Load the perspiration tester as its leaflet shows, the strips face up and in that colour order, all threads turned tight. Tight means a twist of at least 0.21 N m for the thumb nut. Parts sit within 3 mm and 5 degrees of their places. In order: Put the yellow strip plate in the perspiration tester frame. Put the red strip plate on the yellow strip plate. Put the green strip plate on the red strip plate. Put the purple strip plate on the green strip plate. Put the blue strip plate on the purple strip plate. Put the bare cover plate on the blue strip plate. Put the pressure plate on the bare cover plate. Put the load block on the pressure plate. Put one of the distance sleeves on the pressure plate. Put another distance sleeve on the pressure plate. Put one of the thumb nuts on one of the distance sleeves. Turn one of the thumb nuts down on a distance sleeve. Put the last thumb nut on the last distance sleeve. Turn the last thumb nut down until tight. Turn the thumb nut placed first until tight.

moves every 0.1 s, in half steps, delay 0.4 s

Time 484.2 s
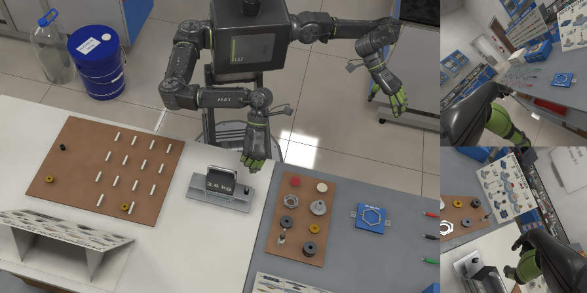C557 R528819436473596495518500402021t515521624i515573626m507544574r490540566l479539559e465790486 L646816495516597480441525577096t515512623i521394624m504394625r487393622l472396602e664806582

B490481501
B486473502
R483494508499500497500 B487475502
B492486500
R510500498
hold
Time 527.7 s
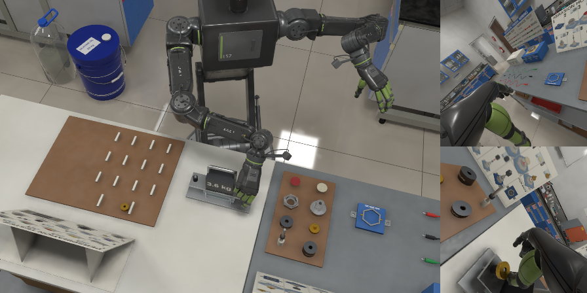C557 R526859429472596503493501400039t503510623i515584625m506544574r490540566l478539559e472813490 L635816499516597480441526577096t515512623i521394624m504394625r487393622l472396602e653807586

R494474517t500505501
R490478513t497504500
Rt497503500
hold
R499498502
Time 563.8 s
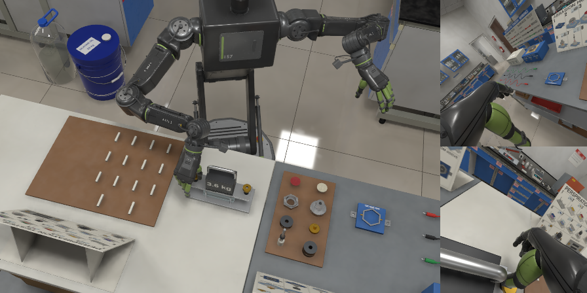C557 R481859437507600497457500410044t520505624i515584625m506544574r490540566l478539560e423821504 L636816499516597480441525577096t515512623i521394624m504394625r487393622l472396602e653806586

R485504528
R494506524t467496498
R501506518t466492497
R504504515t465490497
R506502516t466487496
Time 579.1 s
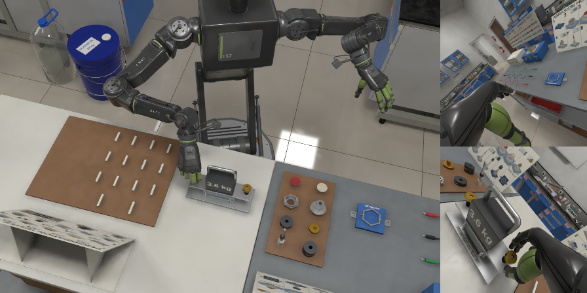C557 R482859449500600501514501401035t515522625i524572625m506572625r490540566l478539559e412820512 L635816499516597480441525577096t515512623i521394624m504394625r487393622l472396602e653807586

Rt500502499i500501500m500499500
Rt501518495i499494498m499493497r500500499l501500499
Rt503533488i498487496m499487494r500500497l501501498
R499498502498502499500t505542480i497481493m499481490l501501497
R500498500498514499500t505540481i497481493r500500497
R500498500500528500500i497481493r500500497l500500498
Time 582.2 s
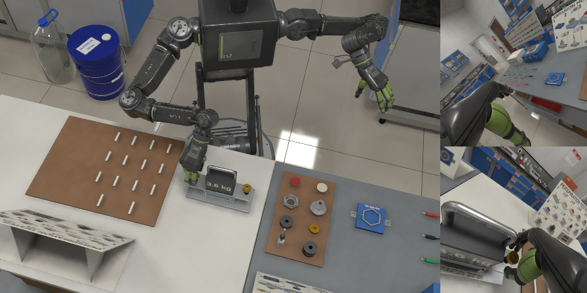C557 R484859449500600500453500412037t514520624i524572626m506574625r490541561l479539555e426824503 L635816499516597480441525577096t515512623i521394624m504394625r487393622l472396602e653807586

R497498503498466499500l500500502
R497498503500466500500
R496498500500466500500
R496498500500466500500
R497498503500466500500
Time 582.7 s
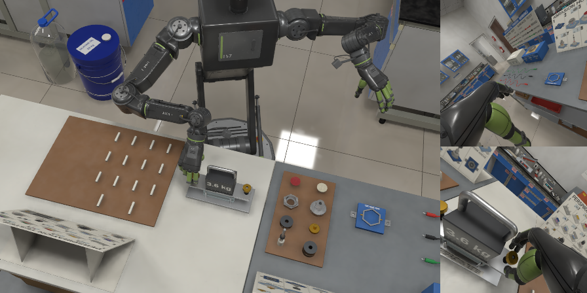C557 R483859449500600501477501403036t514521624i524572625m506573625r490540565l478539559e419822507 L635816499516597480441525577096t515512623i521394624m504394625r487393622l472396602e653807586

R495498502499474497500
R497498501
hold
R499498502500500500500
hold
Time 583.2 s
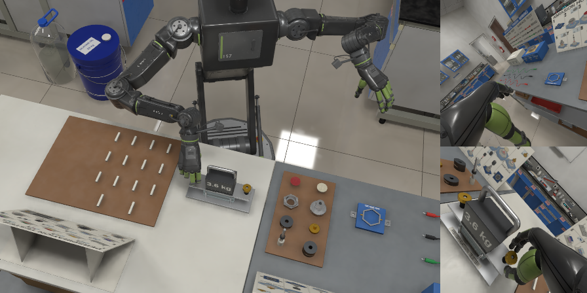C557 R483859449500600501509501400036t514521624i524572625m506573625r490540566l478539560e413820511 L635816499516597480441525577096t515512623i521394624m504394625r487393622l472396602e653807586

hold
Rt501504500i500496500m501495500
hold
Rt500504500i500496500m500495500
Rt500504500i500496500m500494500
Ri500496500m500494500
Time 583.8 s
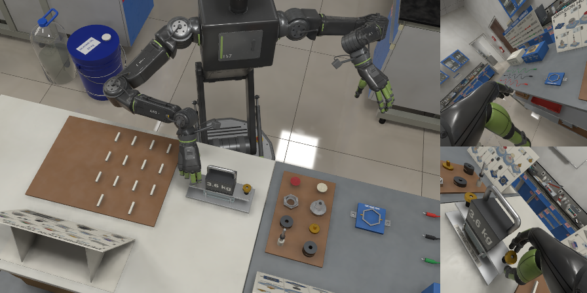C557 R482859449501600501514500401035t514521624i524572625m506572625r490540566l478539560e412820512 L635816499516597480441525577096t515512623i521394624m504394625r487393622l472396602e653807586

Rt500504500i500498500m500497499
Rt501514496i499494498m499493496r500500499l501500499
Rt503529489i498487495m499486493r500500497l501500497
R499498502t505539482i497481493m499481491
Rm499481491r500500497l501500497
R500498500500508500500t505538482i497480493m499480491r500500497l501501497
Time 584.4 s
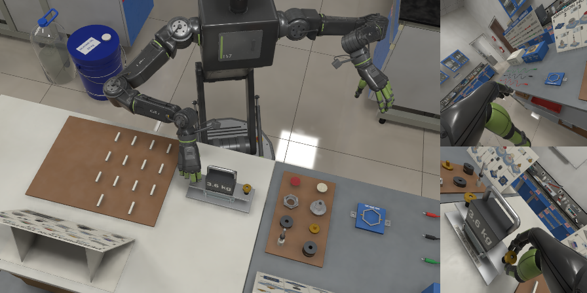C557 R482859449501600500514500401024t515526624i524566625m507565626r490540566l478539560e412820512 L635816499516597480441525577096t515512623i521394624m504394625r487393622l472396602e653807586

R500498500500520500500r500500497
R500498500500530500500r500500497l500500498
R501498503500534500500r500500497l500500498e522500481
R501498503500536500500
R501498503500536500500
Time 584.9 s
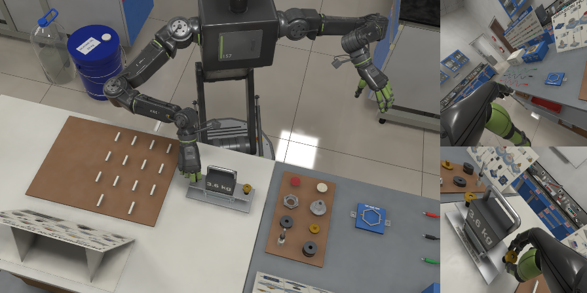C557 R483860449500600501512501401020t515529624i524565625m505564625r490540562l479539556e412820512 L635816500516597480441525577096t515512623i521394624m504394625r487393622l472396602e653807586

R501498503500534500500t510538482r500501498l500501498
R501498503500534500500
R501498503500534500500
R504498502502534501500t511538482m500479490r499501499l500501499
R504498502502526501500
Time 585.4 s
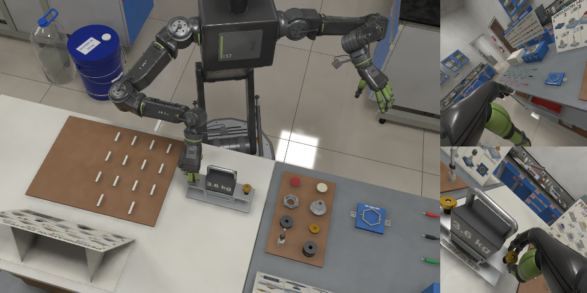C557 R483859449501600500482501402019t510529624i524563625m505565625r491540559l479540553e418822508 L635816499516597480441525577096t515512623i521394624m504394625r487393622l472396602e653807586

R503498503500514500500
Rt512538482r500502499
hold
Ri496480492
Rt506520494i497490497m503490496r499500500
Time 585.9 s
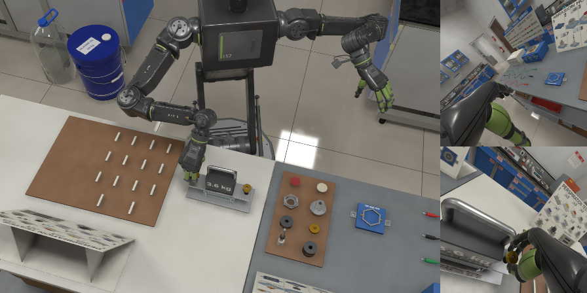C557 R483859449500600501455501411019t511529624i524563625m502564625r490541556l478541551e425824503 L635816499516597480441525577096t515512623i521394624m504394625r487393622l472396602e653807586

Rt499500500i499500500m500500501r500499500
Rt500498500i500502500m499502500
Rt500496500i500504500m499503500
Rt502492500i500507500m501507499r500499502l500499501
Rt503492500i499508500m502508499r500499504l500499503
Rt503496500i499503500m504507499l501497504
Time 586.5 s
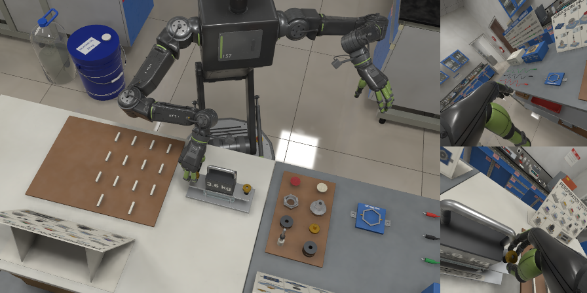C557 R483859449500600500453500412021t510528624i525565625m502565626r490542556l478541551e425824503 L635816499516597480441525577096t515512623i521394624m504394625r487393622l472396602e653807586

R497498501m504502500r500499506l501499506
R497498501500492500500m503499500l500500504
R497498501500480500500r500500504l500500502
R495498502500470500500m501498500r500500502l500500502
R495498502500466500500r500500502
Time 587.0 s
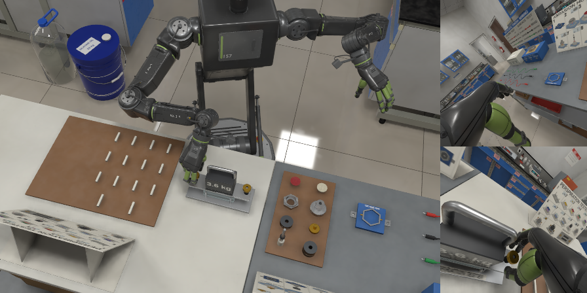C557 R484859449500600500453500412038t514521624i524573625m504574625r490541560l479539554e426824503 L635816499516597480441525577096t515512623i521394624m504394625r487393622l472396602e653807586

R495498502500466500500e468488518
R495498502498466499500r500500501l500500501
R495498502501466498500
R497498503501466498500
R497498501500466500500
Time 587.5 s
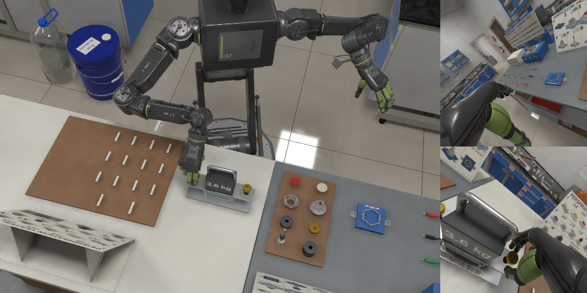C557 R483859449500600501474501403036t514521624i524572625m506572625r490540565l478539559e421823506 L635816499516597480441525577096t515512623i521394624m504394625r487393622l472396602e653807586

R497498501498466499500
R496498500498474499500
hold
hold
hold
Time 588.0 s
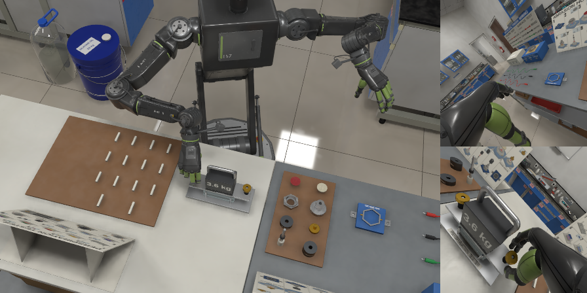C557 R483859449500600501506501400035t514521624i524572625m507572625r490540566l478539559e414821510 L635816499516597480441525577096t515512623i521394624m504394625r487393622l472396602e653807586

Rt501503500i500496500m500496500
hold
Rt501503500i500496500m500496500
Rt500503500i500496500m500496500
Ri500496500m500496500
Rt500503500i500496500m500496500
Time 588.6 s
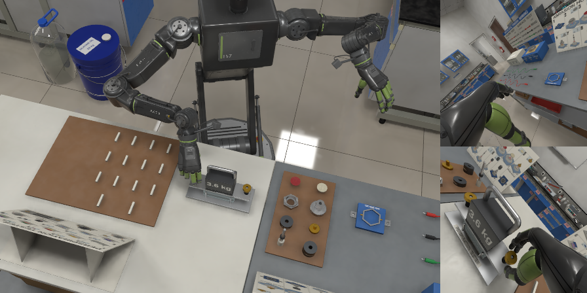C557 R483859449500600500514500401032t514522624i524570625m507570625r490540566l478539559e412820512 L635816499516597480441525577096t515512623i521394624m504394625r487393622l472396602e653807586

Rt500503501i500501500m500501500
Rt501506499i499497499m500497499
Rt502522494i498489497m499490496r500500498l501500498
Rt504535485i497481493m499482492r500500497
R499498502500508500500t505537483i497479492m499481491l501501497
R499498502500520500500t505538482i497478492m499480491r500500497
R499498502500530500500r500500497l501500498
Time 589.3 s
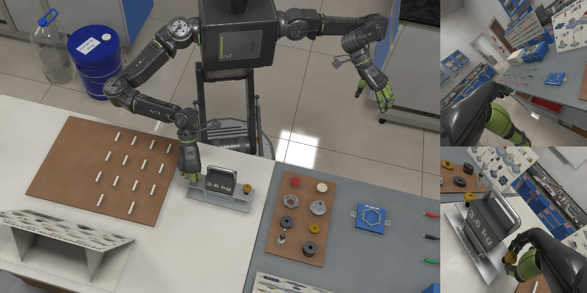C557 R483859449500600500514500401024t515527624i524566625m507565625r490540566l478539559e412820512 L635816499516597480441525577096t515512623i521394624m504394625r487393622l472396602e653807586

R501498503500534500500r500500497l500500498
R501498503500536500500t509537482i497480492m499479490r500500497l500500498
R499498502500534500500e524500480
R499498502500534500500t512538482r500501497l500501498
R501498503500534500500
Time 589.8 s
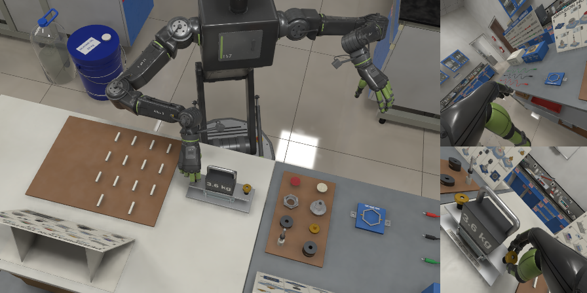C557 R483859449500600500498500400020t511529624i524563625m506565625r490540561l479540555e414821510 L635816499516597480441525577096t515512623i521394624m504394625r487393622l472396602e653807586

R504498502503534499500
R504498502503534499500t513537483i495480492r499501499l500501498
R504498502500528500500
hold
Rt515537482r500501499
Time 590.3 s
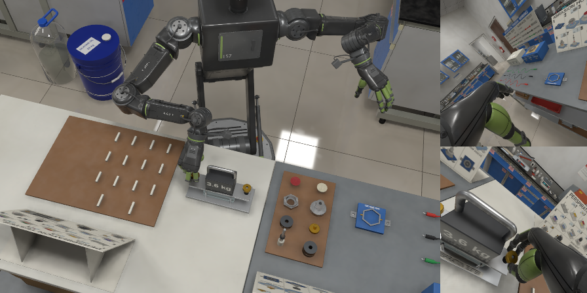C557 R483860449500600500467500405018t509530623i526562625m503564625r490541557l479541552e421822506 L635816499516597480441526577096t515512623i521394624m504394625r487393622l472396602e653807586

hold
hold
Rt509520494i496490497m501489496
Rt499500500i500499500m500499500
Rt500498500i500502500m500502500
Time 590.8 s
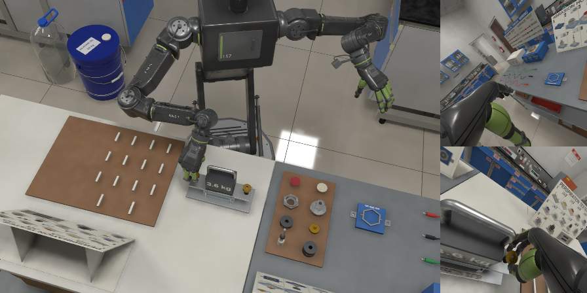C557 R483860449500600500453500412017t509530623i527562625m503564625r490542556l478542551e425823503 L635816499516597480441525577096t515512623i521394624m504394625r487393622l472396602e653807586

Rt500496500i501504500m500504500
Rt503492500i500509500m500508500r500499502l500499501
Rt506492501i498508500m502508500r500497503l500498505
Rt505496501i497505500m503506499r500498506l500499504
Rt504500501m503500500l501498504
R497498503500492500500i498500500r500500503l501499504
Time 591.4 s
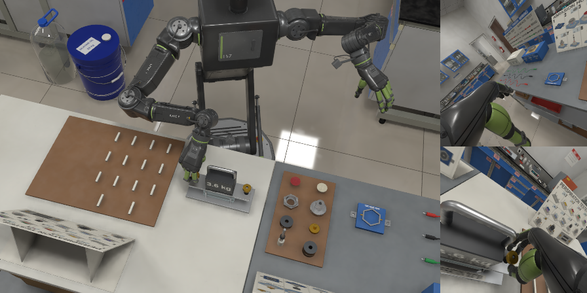C557 R484859449500600500453500412025t508526623i527565625m503568626r490542556l478542551e425823503 L635816499516597480441525577096t515512623i521394624m504394625r487393622l472396602e653807586

R497498503500480500500r500500502l501499504
R495498502500470500500r500500502
R495498502500466500500t501500500m500499500r500500502
R495498502500466500500r500500502
R495498502500466500500r500500502
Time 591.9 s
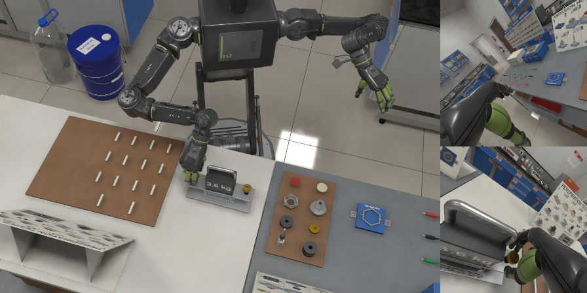C557 R484859449500600500457500410036t514521624i524572625m506573626r490540562l479539557e425823503 L635816499516597480441525577096t515512623i521394624m504394625r487393622l472396602e653807586

R496498500501466498500e472488518
R496498500499466497500
R497498501498468499500
R497498503500468500500
R497496501500474500500
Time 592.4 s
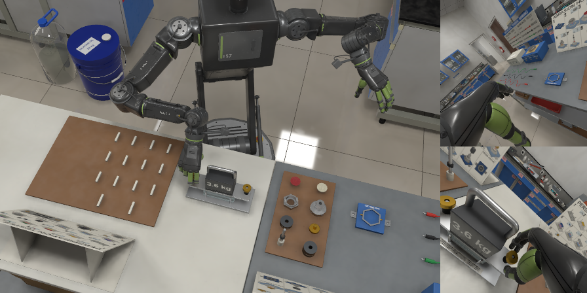C557 R483860449500600501487501401035t515521624i524572625m506572626r490540566l479539559e418822507 L635816499516597480441525577096t515512623i521394624m504394625r487393622l472396602e653807586

hold
hold
hold
Rt500505500i500496500m500495500
hold
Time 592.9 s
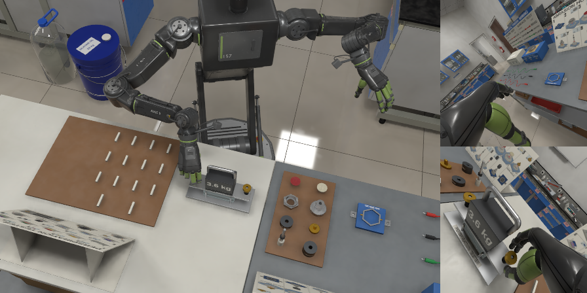C557 R483859449500600501514501401035t515521624i524572625m506572626r490540566l479539559e412820512 L635816499516597480441525577096t515512623i521394624m504394625r487393622l472396602e653807586

Rt500505500i500496500m500494500
Rt500505500i500496500m500494500
Rt500499500m500494500
Ri500496500m500500499
Rt500508498i500498500m500495498
R498500504t502526492i499491497m500488495r500501498l500501498
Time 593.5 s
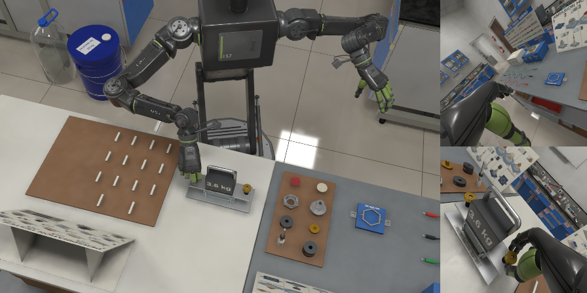C557 R483859449500600501513501401026t515526625i524568625m506567626r490540566l479539559e412820512 L635816499516597480441525577096t515512623i521394624m504394625r487393622l472396602e653807586

Rt504538485i498485495m499482492r500500497l501500497
Rt503530489i498487496m499485494r500500497l501500497
R499498502500506500500t502531488i498486495m500484493r500500497l501500498
R499498502500520500500t502528489i498487495m500485493r500500497l500500498
R502498501500530500500r500500497l500500498
R501498503500534500500r500500497l500500498
R501498503500534500500t505531488i497487496m500484493r500501497l500501498
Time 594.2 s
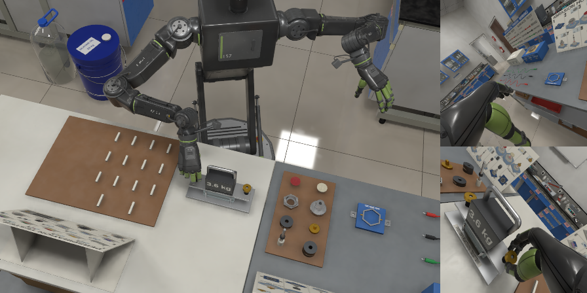C557 R483859449500600501513501401020t516529624i524565625m505564625r490540563l479539557e412820512 L635816500516597480441525577096t515512623i521394624m504394625r487393622l472396602e653807586

R501498503500534500500t508534486i497486495m500482492l500501498
R501498503500534500500t510537483i497484494m500479490r500501498e524500480
R501498503500534500500t512539481i497483493m500478489l500501499
R501498503500534500500r499501499l500501499
R504498502500534500500t514538482m498477489
